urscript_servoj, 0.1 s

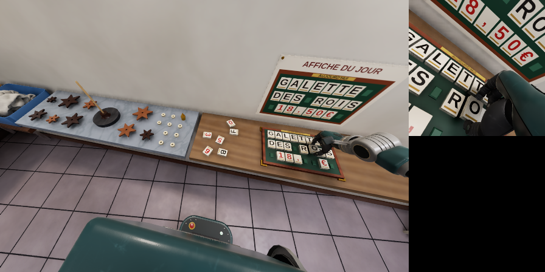R joints 91 82 -114 100 65 -34 33, 519 -413 926, 0 0 -100, 100 -1 0, 23, tips 16 21 125, 15 73 126, 6 45 66, -10 42 58, -22 41 53. Torso joints 755. Base. Camera 122 9 1465, 55 12 -82, 21 -98 0
servoj([1.5825, 1.4248, -1.9814, 1.7392, 1.1319, -0.5938, 0.5809])
rq_move(193)
set_thumb([0.016, 0.021, 0.125])
set_index([0.015, 0.073, 0.126])
set_middle([0.006, 0.045, 0.066])
set_ring([-0.010, 0.042, 0.058])
set_little([-0.022, 0.041, 0.053])
set_torso([0.755])
set_base([0.000, 0.000, 0.0000])

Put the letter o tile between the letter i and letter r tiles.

servoj([1.5558, 1.4091, -1.9878, 1.7206, 1.1118, -0.5636, 0.6019])
rq_move(233)
set_thumb([0.016, 0.025, 0.124])
set_index([0.016, 0.067, 0.125])
set_middle([0.006, 0.045, 0.065])
set_little([-0.021, 0.042, 0.052])
set_base([0.000, 0.000, 0.0002])
